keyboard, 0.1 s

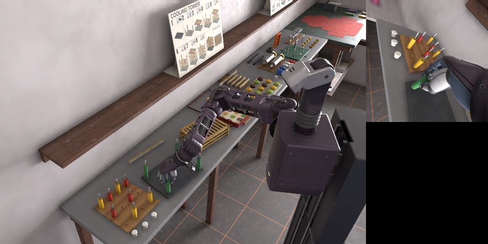R -55 1003 889, 0 100 -2, -100 0 -7, 11, tips 12 28 104, 20 51 105, 4 51 105, -9 36 47, -18 35 43. Base. Camera 1090, 0 61 79, 100 -1 0

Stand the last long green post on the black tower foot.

> f3 x11
